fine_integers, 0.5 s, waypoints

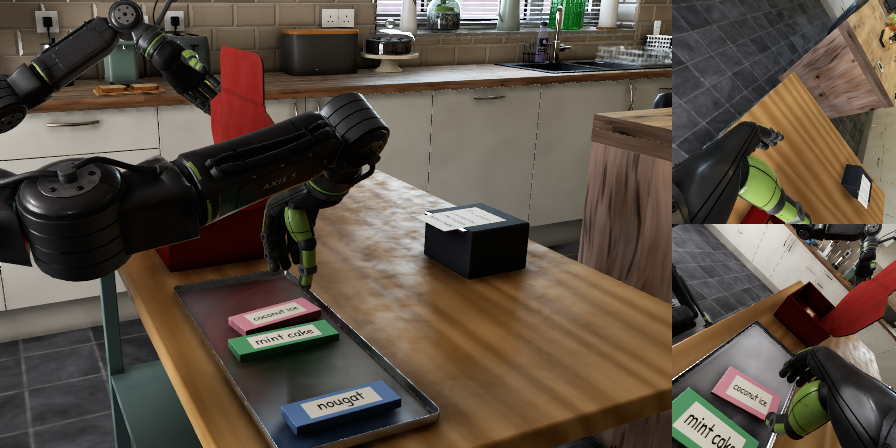R 575 -252 66, 0 1 -100, -12 99 1, 51, tips 15 14 125, 21 79 125, 4 80 125, -13 80 121, -28 82 109. L 666 323 225, 32 -89 -32, -63 -45 63, 96, tips 15 12 123, 21 -106 124, 4 -106 125, -13 -107 122, -28 -104 102. Base. Camera 247 -1030 403, 43 85 -31, 90 -45 1
57486,-25227,6633,-1903,31333,219,5052,1524,1384,12461,2131,7916,12512,408,7957,12541,-1254,7989,12139,-2762,8176,10904,66612,32342,22505,19214,-4957,7931,9600,1504,1198,12309,2111,-10566,12424,397,-10619,12530,-1255,-10690,12154,-2815,-10438,10222,0,0,0

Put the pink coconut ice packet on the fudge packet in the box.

57566,-25775,4926,-2404,31294,101,5271,1524,1184,12461,2131,8116,12512,408,8156,12541,-1254,8189,12139,-2762,8376,10904,66586,32315,22525,19217,-4966,7931,9600,1502,1196,12309,2112,-10564,12424,397,-10617,12530,-1256,-10692,12153,-2815,-10436,10223,-9,-16,2
